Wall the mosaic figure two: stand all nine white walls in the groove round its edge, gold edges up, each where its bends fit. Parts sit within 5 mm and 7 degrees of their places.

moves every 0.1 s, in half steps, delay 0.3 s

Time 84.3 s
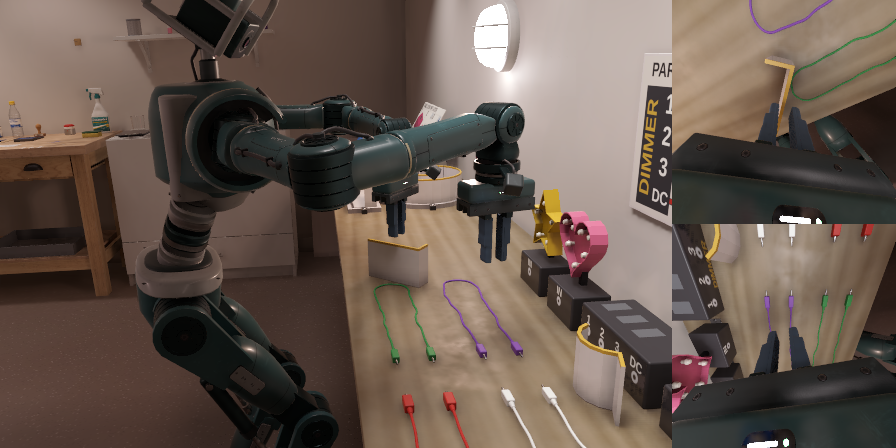C516 R558579465499600500403499476016e493534430 L528592545501600501436501423016e501535614

R528504461500508500500
R549508436500518500500
R564510417500526500500
R573512405498530499500
R574516404498532499500
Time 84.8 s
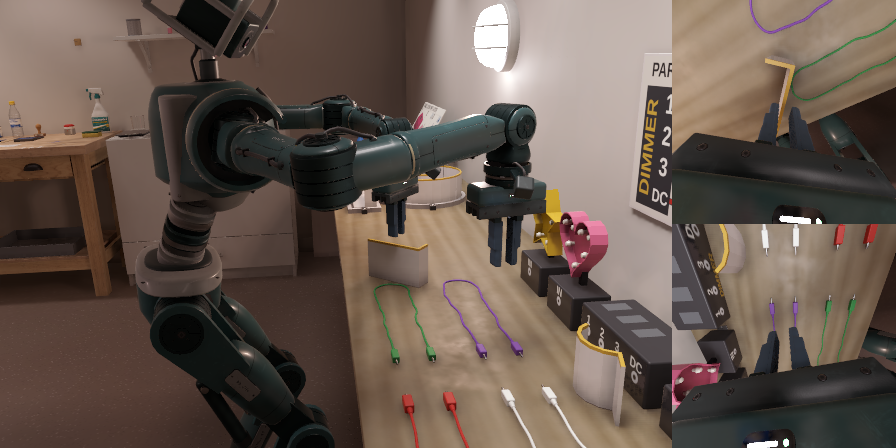C516 R562580460499600500402499480016e494534430 L528592544501600501436501423016e501535614

R569528408498532499500
R560542421498528499500
R538548448496518498500
R519546474496510498500
R506530489
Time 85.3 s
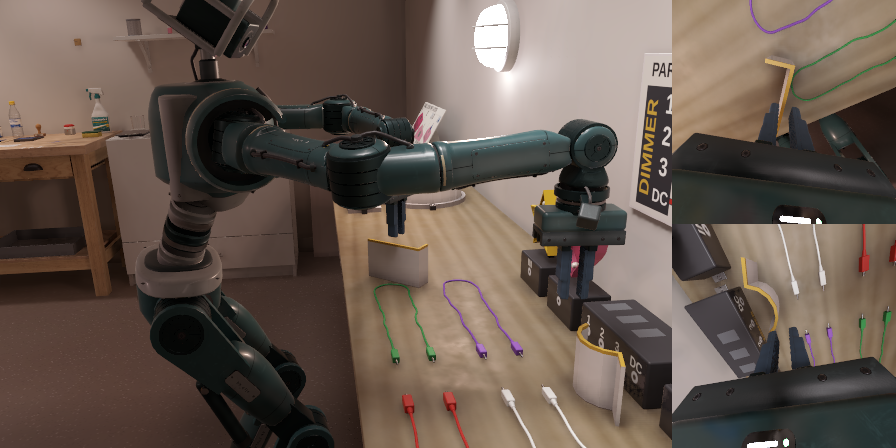C516 R581585436498600501400498508016e505536438 L528592544501600501436501423016e501535614

hold
R500502500
hold
hold
hold
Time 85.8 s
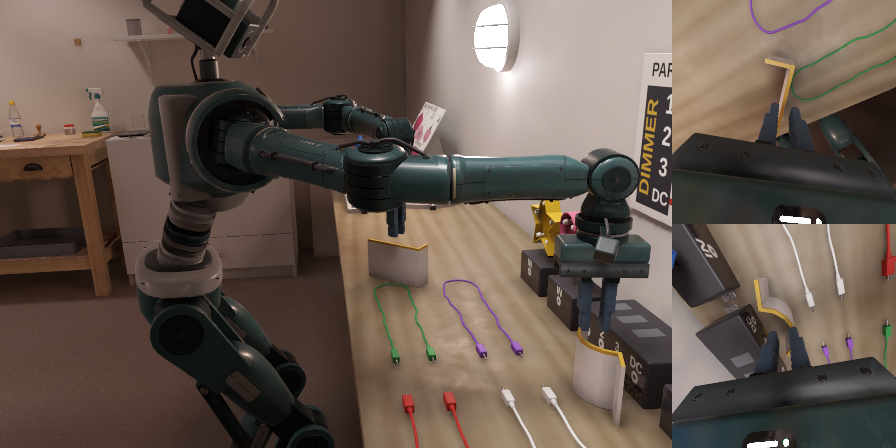C516 R584593430499600500401499515016e511539444 L528592544501600501436501423016e501535614

R490506510 L499516502
R478514520501500498500 L498534504502498501500
R482534515 L498548504
R493554505 L498554499
R501556503 L500550500
R500544500500498500491 L500536500500500500491
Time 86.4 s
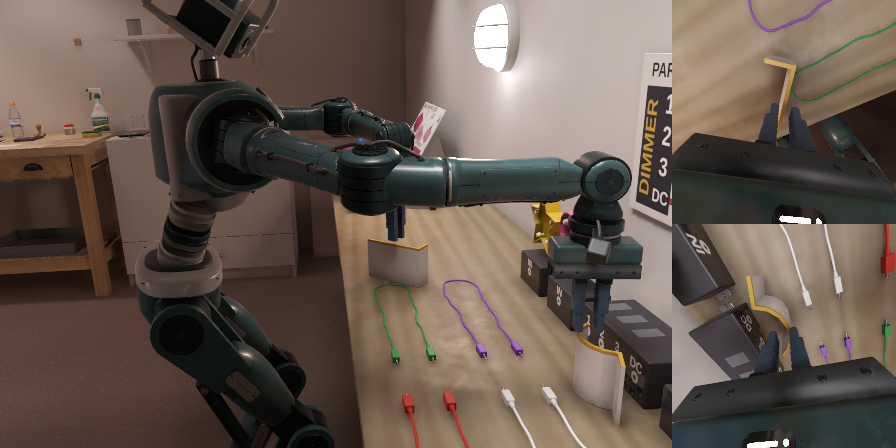C516 R582595433500600500401500515016e508539440 L528596545500600501437501423016e501536614

R500524500 L500520500
R500508500500500500500
hold
hold
hold
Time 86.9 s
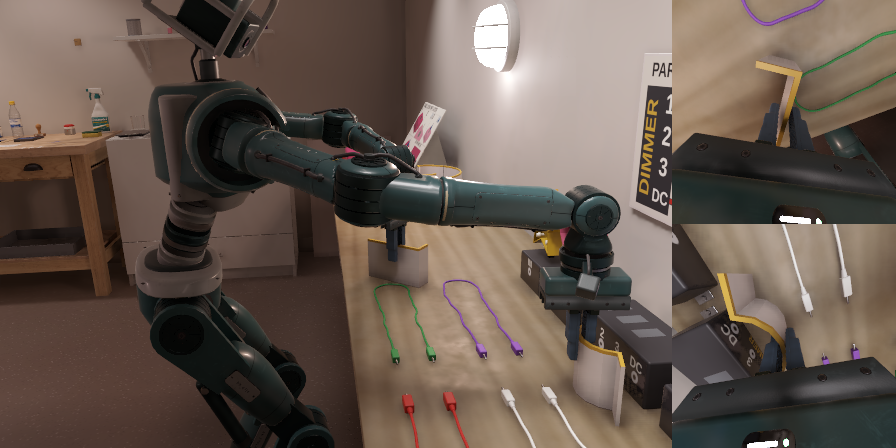C516 R581606433500600500401500514005e507543441 L528606545500600501437501422016e500543613

hold
hold
R500496500 L500496500
R500478500 L500476500
R501452498 L500452500
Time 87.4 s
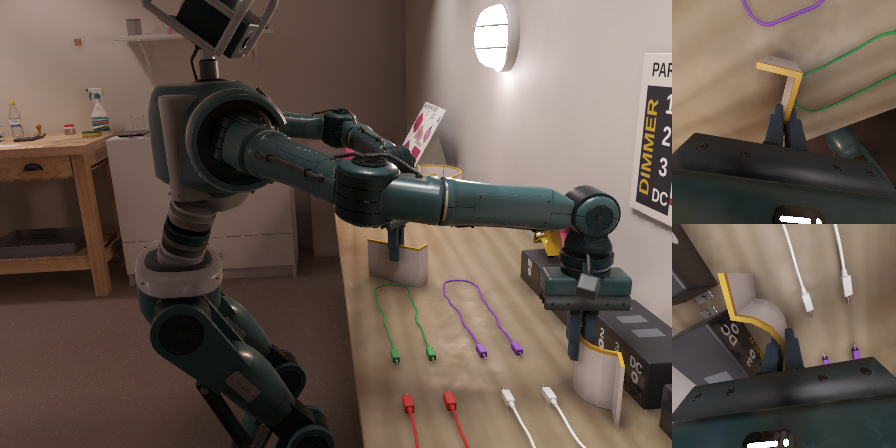C516 R581606433500600500401500514005e507543441 L528607545500600501437501422005e500543613

R500418500 L500418500e503452506
R500394500 L500394500e503438506
R498390504e502462496 L500394500499504502500
R495402513502494501500 L497414501499514502500
R489430542502478501500 L492442507500538500500
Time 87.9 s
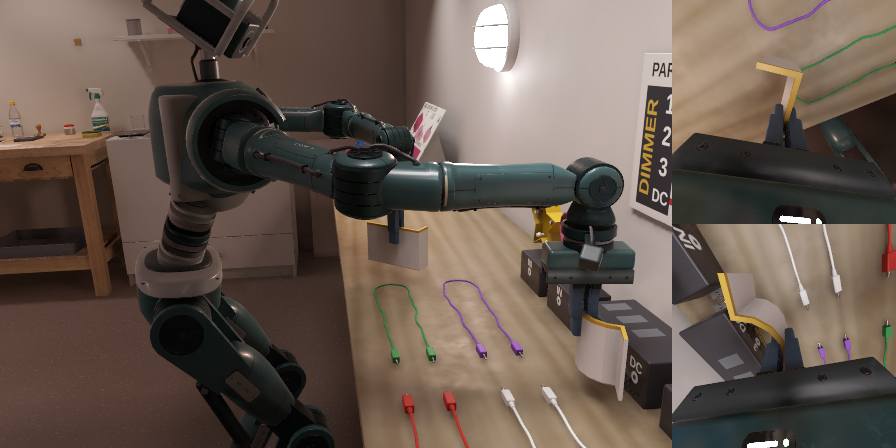C516 R582593433500600500401500514005e507540440 L528593545500600501437501422005e501537614

R479460568499460502500 L486468513500562500500
R475482582499442502500 L481482517500576500500
R474492584500432500500 L477490521500582500500
R475498587500426500500 L475496525499586502500
R478500586502426501500 L475500525499586502500e495500529
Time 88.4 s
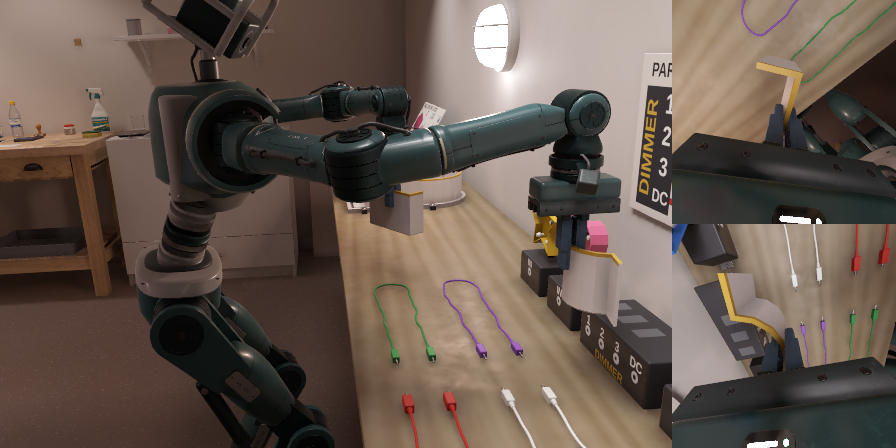C516 R578574444500600500400500493005e505533438 L526576547500600501415500448005e500527616

R481502588501426503500 L474500522500584500500
R484502587501424503500 L474500522500578500500
R486500588500424500500 L478502520502560501500
R490500588500426500500 L484502516502540501500
R495500588500426500500 L490502510500520500500
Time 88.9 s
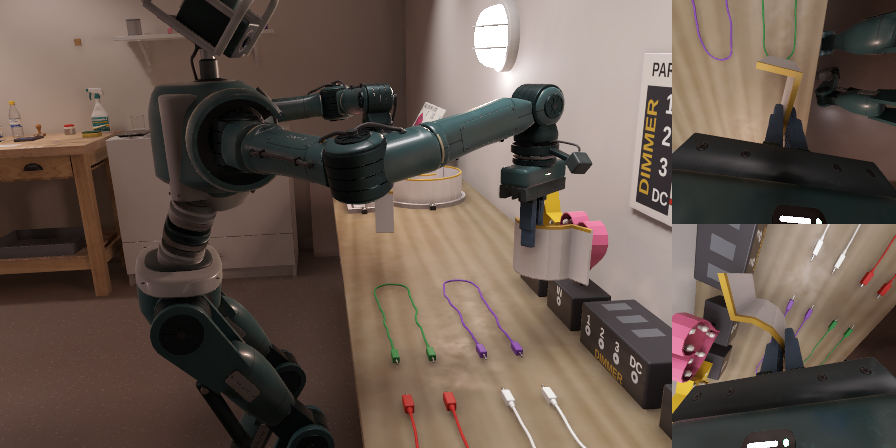C516 R572574467499600499428499431005e505534437 L519575553500600501403500523005e499527624

R497500588502426501500
R502500588502426501500
R506500588500426500500e542498548
R511500588500426500500e542496553
R514498587500426500500e542492557
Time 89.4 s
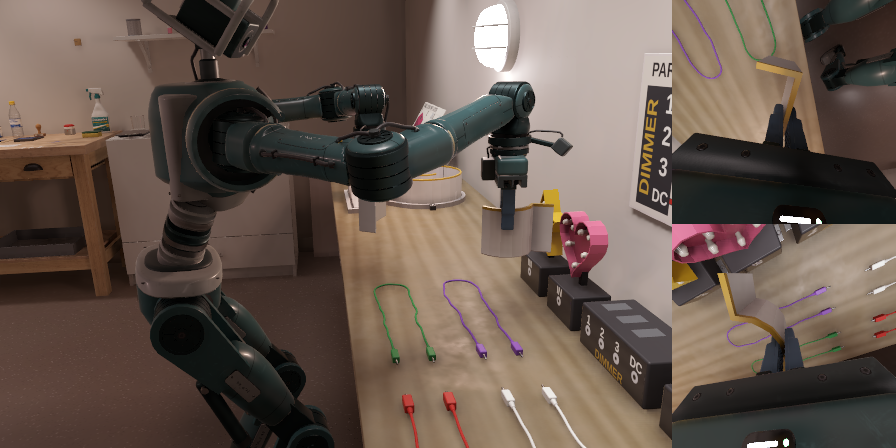C516 R570573490500600499490499401005e512535444 L516575556500600501412500547005e498528628

R516500587500424500500e540498563
R519500586500426500500e537500566
R522500585500426500500e536498572
R524500584500426500500e532494575
R528502586500430500500e530494583
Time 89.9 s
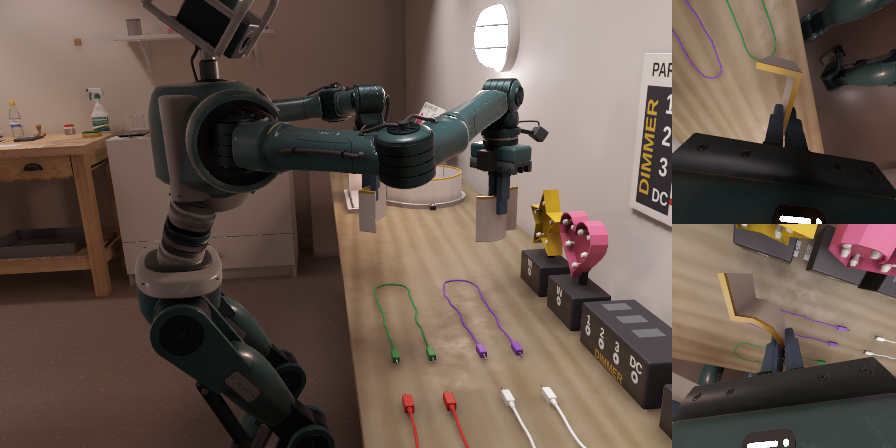C516 R574573514500600499556499417005e523534459 L516575556500600501412500547005e498528628

R528504586500438500500e524492584
R524506573500460500500
R517508553501482498500
R509508525
R502504508
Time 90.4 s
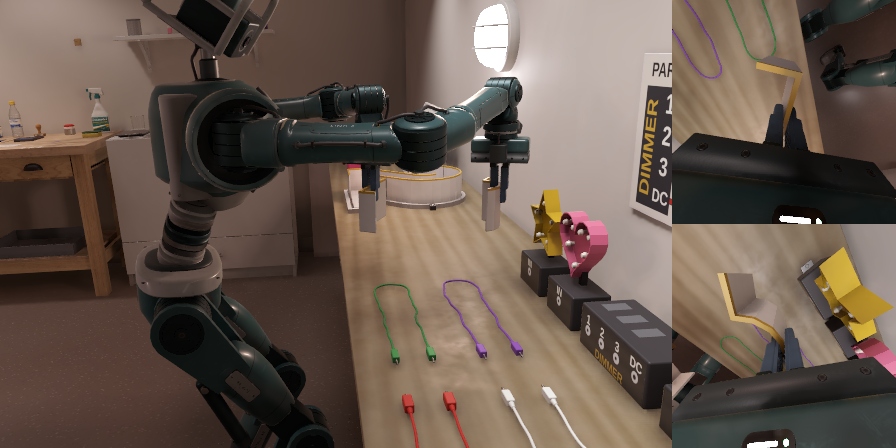C516 R580574537499600499594500466005e531533480 L516575556500600501412500547005e498528628

hold
hold
hold
B502502502
B504505505
B507509508
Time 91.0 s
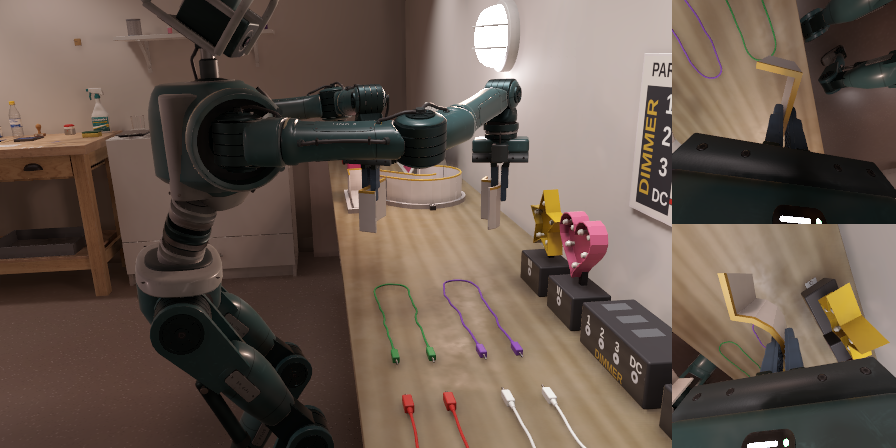C516 R582575542500600499595500469005e533533488 L516575556500600501412500547005e498528628

B510513511
B513517514
B515520517
B517523519
B519526522
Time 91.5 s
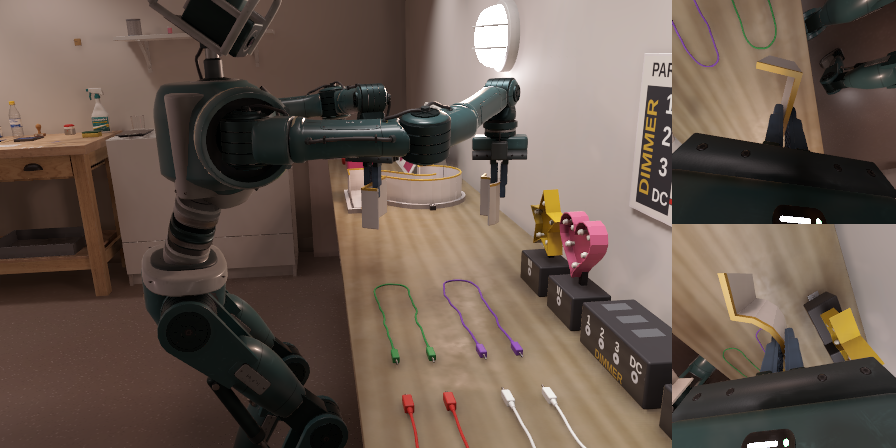C516 R584575551500600499596500472005e536533494 L518575563500600501410500544005e498528633

B521529525
B523531527
B524533528
B526536530
B527537532
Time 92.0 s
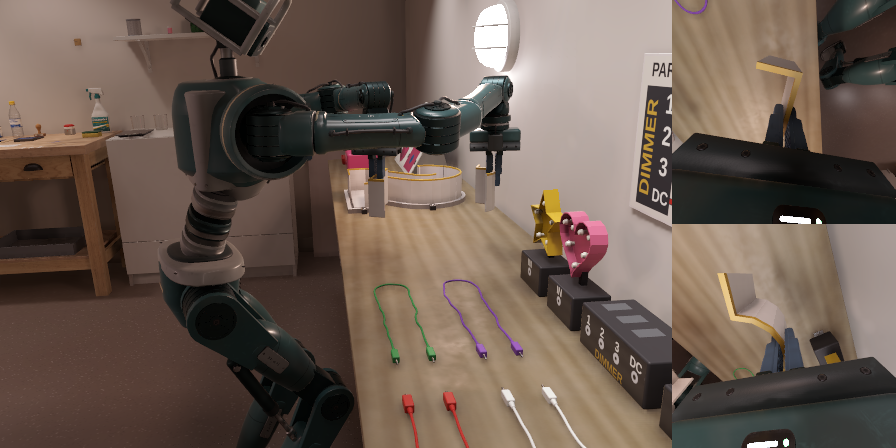C516 R589575581500600499598500480005e545533518 L522575587500600501407500537005e497528654

B528539533
B528539533
B529540533
B529540534
B529540534
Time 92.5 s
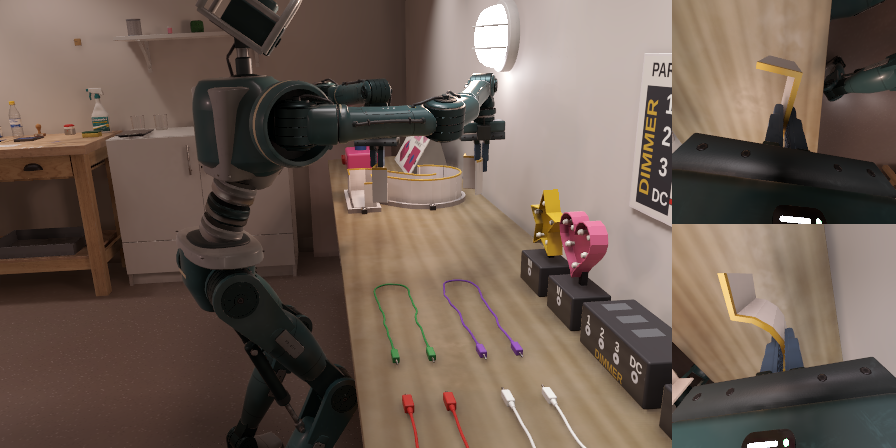C516 R592575623500600499600500492005e555533555 L524575622500600501403500526005e491528684

B528538533
B527537532
B526536531
B525535529
B524533528
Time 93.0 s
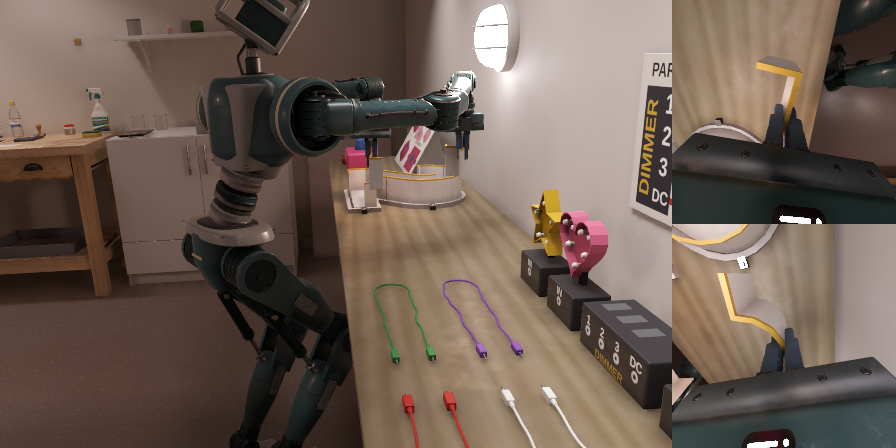C516 R589575668500600499600500504005e561533596 L522575658500600501401500513005e482528716

B523531526
B521527523
B518524521
B516521519
B513518516
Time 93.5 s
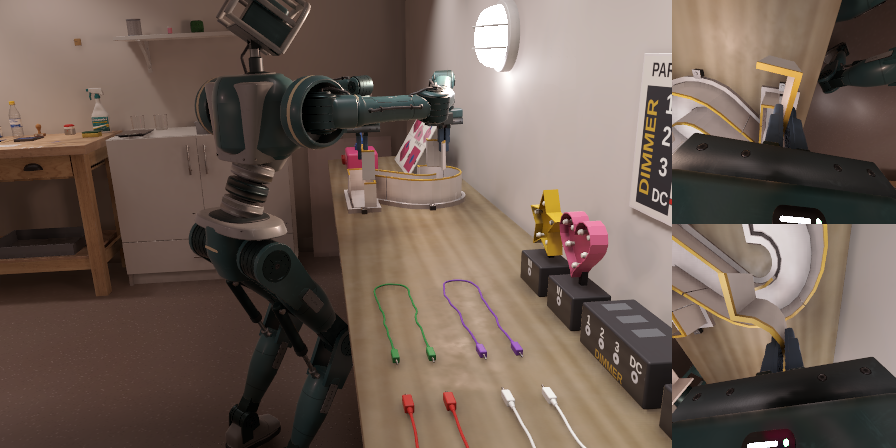C516 R582575706500600499599500515005e562533632 L517575689500600501400500503005e470528743

B511514512
B508511509
B506507506
hold
hold
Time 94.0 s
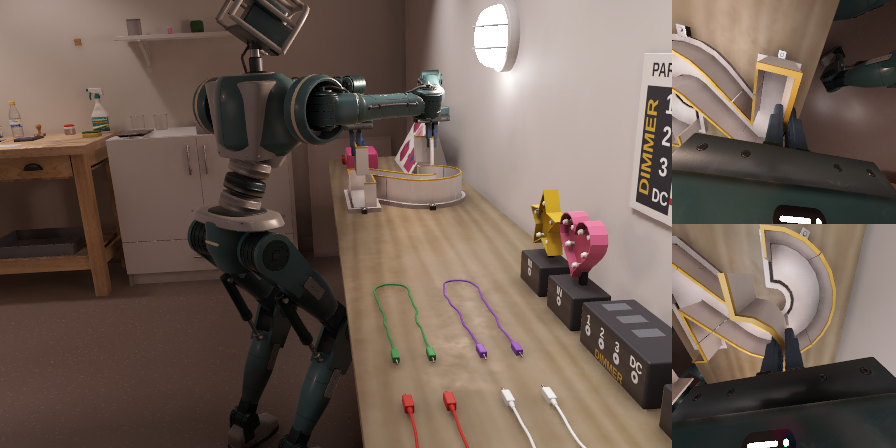C516 R577575727500600499598500521005e561533654 L512575706500600501400500497005e462528758

hold
hold
hold
R520506502 L483512506
R537514504 L469526510
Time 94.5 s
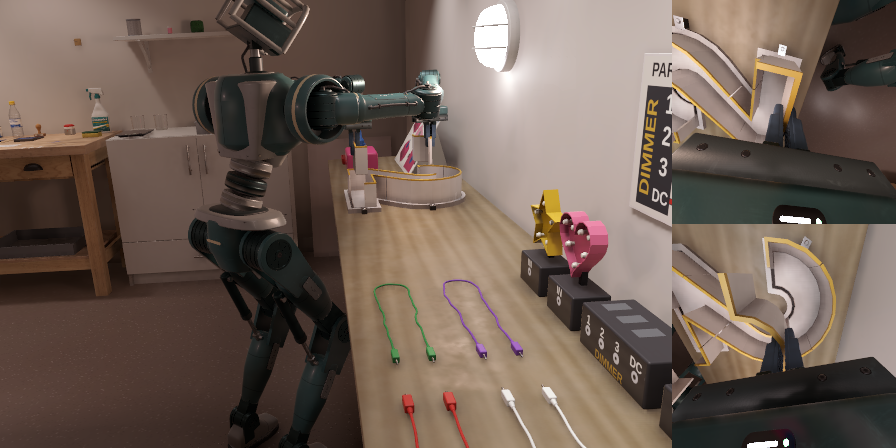C516 R576575729500600499598500521005e561533657 L512575707500600501400500496005e461528761

R537528507501498503500 L474546511
R528542504 L490562506
R515562501 L500582504
R501576503 L503590506
R492580502 L504574505
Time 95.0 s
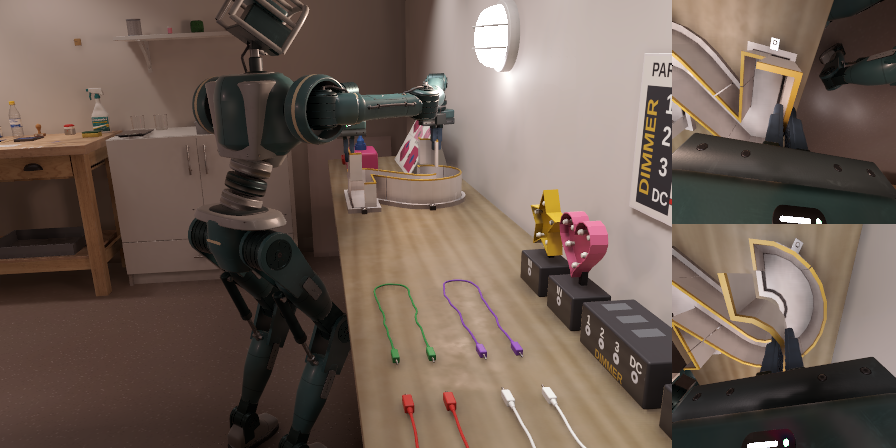C516 R583579730499600499598501522005e560533659 L507583709500600501400500496005e458531764

R492574502 L502552501
R496554500 L500534500
R497536501 L500524500501500498500
R500522500 L500518500
R500518500 L500516500
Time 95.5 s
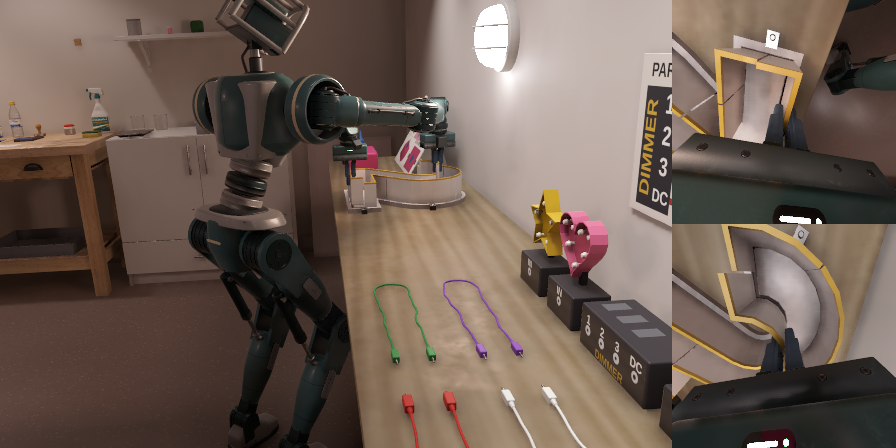C516 R583599731499600500598501522005e559542660 L508601710499600501400499496005e457542764

R500516500 L500510500
R500514500
R500508500
R500504500
hold
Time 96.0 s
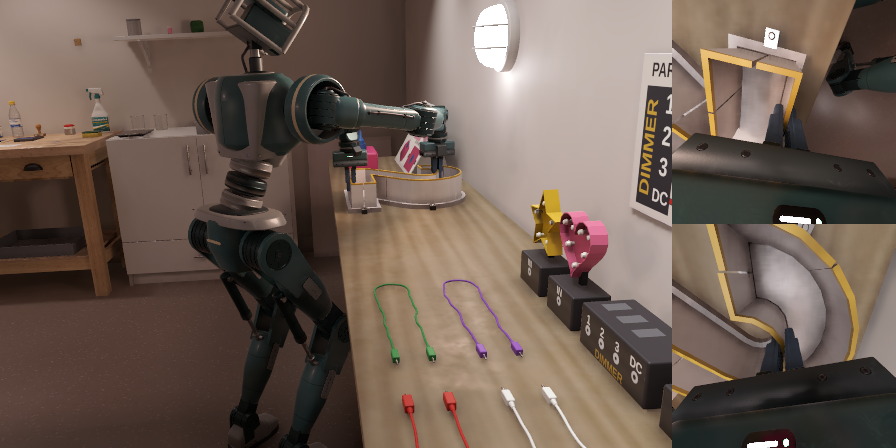C516 R582605731499600500598501522005e559545660 L508605710500600501400500496005e456545763

hold
R500502500500500500511 L500500500500500500511
hold
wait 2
R500488500 L500488500
R500466500 L500466500
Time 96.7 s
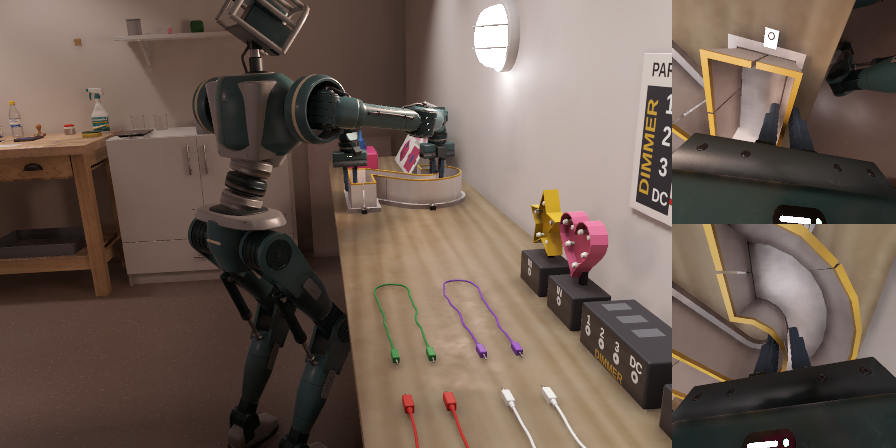C516 R582605731499600500598501522016e558546660 L508605710500600501400500496016e456545763

R501436498500500500540 L499438502500500500540e502462505
R498410495500500500540 L495412504500500500540e501446507
R488406475500500500540 L477404517500500500540
R474416440 L448414540499500502533
R461434413 L425434557
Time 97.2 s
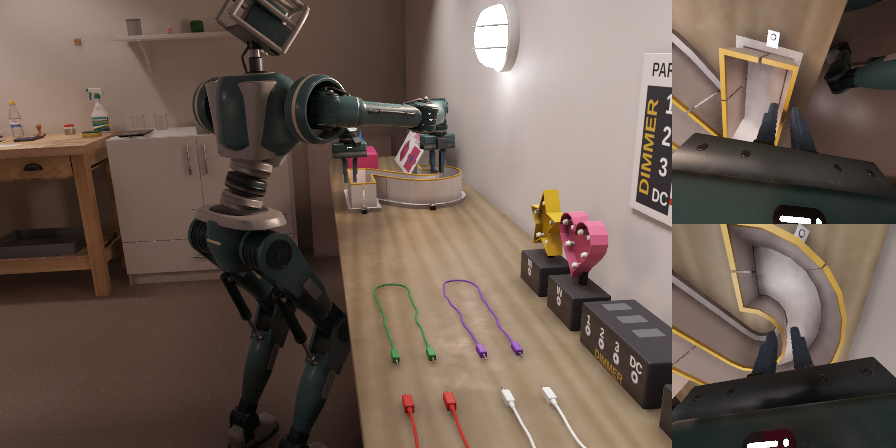C516 R583596730499600500598501522024e559543659 L508596711500600501400500496023e456541764

R456450398 L411452567
R460466407 L419466560
R469478428 L438478546
R481490455 L462488527
R492496482 L484496512
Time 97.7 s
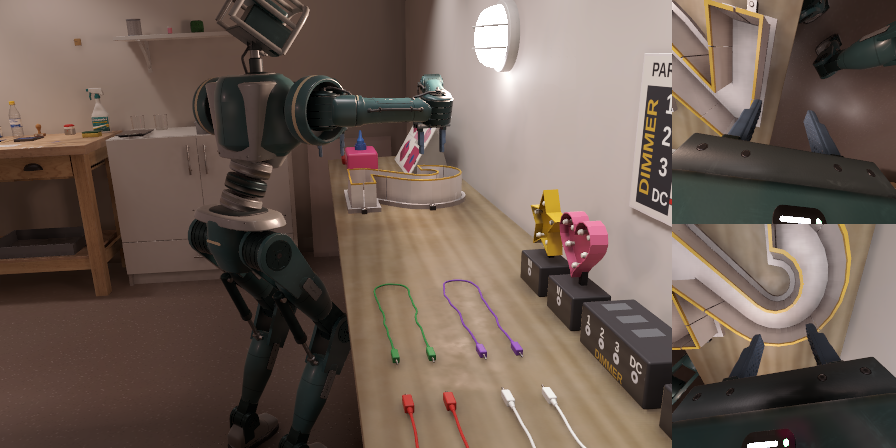C516 R574577711500600500598500522060e566536640 L491577723500600501400500496060e441530775

R497500496
hold
hold
hold
hold
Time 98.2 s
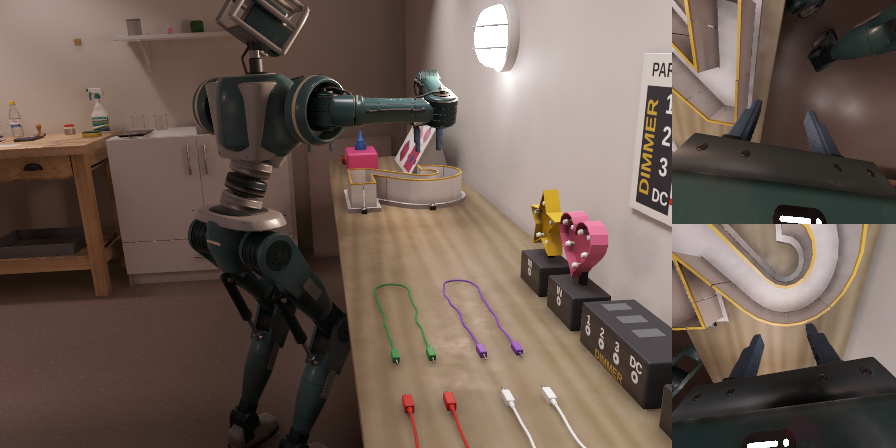C516 R571575703500600500598500522060e567535630 L484574728500600501400500496060e431529779

hold
hold
hold
hold
hold
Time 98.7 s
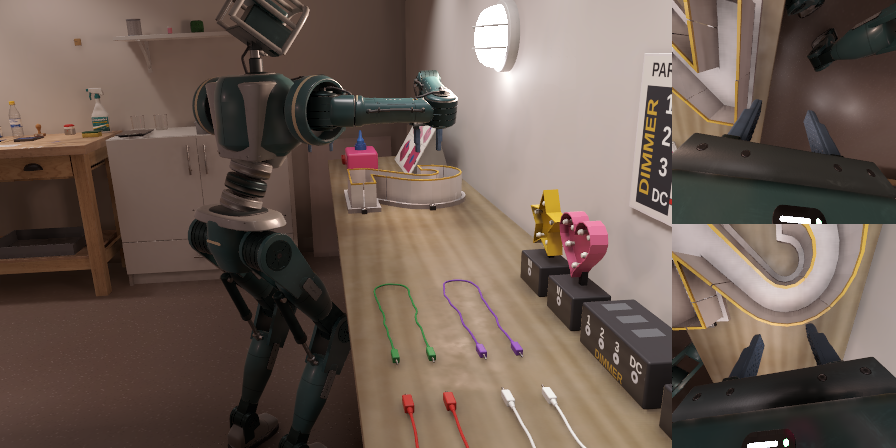C516 R571575703500600500598501522060e567535630 L484574728500600501400500496060e431529779

hold
hold
hold
hold
hold
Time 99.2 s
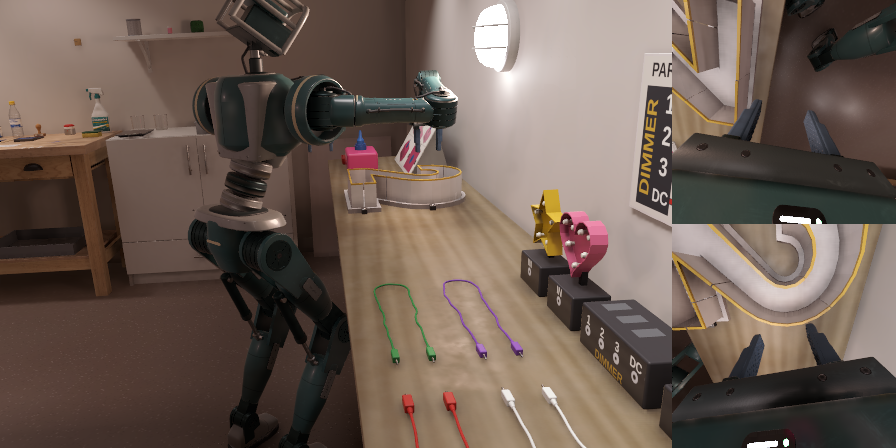C516 R571575703500600500598501522060e567535630 L484574728500600501400500496060e431529779

done
